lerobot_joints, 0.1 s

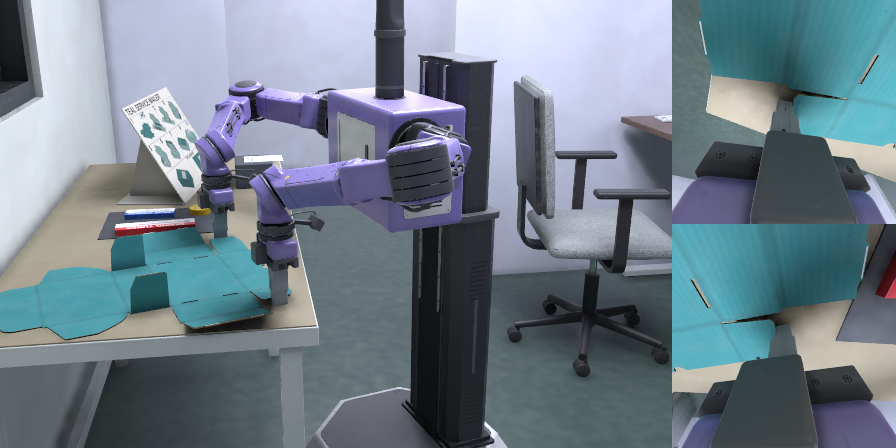R joints 100 63 72 130 -63 -96 93, 385 -204 15, 0 -1 -100, 4 -100 1, 0. L joints 110 59 61 132 -64 -90 99, 370 189 14, 0 1 -100, 4 -100 -1, 0. Torso joints 590. Base. Camera 758 1451 585, -35 -88 -31, -93 38 -2
{"right_j1.pos": 99.7, "right_j2.pos": 63.2, "right_j3.pos": 72.0, "right_j4.pos": 129.7, "right_j5.pos": -63.3, "right_j6.pos": -96.4, "right_j7.pos": 93.2, "right_grip.pos": 0, "left_j1.pos": 109.8, "left_j2.pos": 59.3, "left_j3.pos": 61.4, "left_j4.pos": 132.3, "left_j5.pos": -63.6, "left_j6.pos": -89.9, "left_j7.pos": 99.1, "left_grip.pos": 0, "t1.pos": 589.6, "forward.pos": 0.0, "left.pos": 0.0, "turn_left.pos": 0.0}

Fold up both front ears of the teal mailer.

{"right_j1.pos": 100.5, "right_j2.pos": 62.9, "right_j3.pos": 72.3, "right_j4.pos": 130.0, "right_j5.pos": -62.1, "right_j6.pos": -96.8, "right_j7.pos": 93.8, "right_grip.pos": 0, "left_j1.pos": 110.6, "left_j2.pos": 59.0, "left_j3.pos": 61.8, "left_j4.pos": 132.4, "left_j5.pos": -62.4, "left_j6.pos": -90.1, "left_j7.pos": 99.5, "left_grip.pos": 5, "t1.pos": 589.6, "forward.pos": 0.0, "left.pos": 0.0, "turn_left.pos": 0.0}
